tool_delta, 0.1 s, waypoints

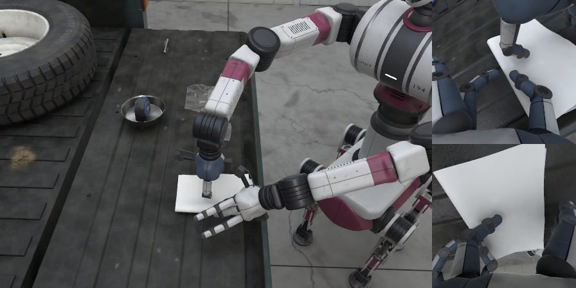R -3 865 743, 0 100 0, 17 0 99, 89, tips 0 -12 143, 23 94 135, 0 94 136, -23 94 135. L 22 848 667, -76 60 25, 51 30 81, 18, tips 0 19 145, 23 -100 131, 0 -17 146, -23 -103 129. Camera 882, 1 68 73, 100 -2 0

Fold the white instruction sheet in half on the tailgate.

R501500502498500500503t500498502i500500500m500500500r500500500 L496500503499500502499t500500500i500497497m500499500r500500500
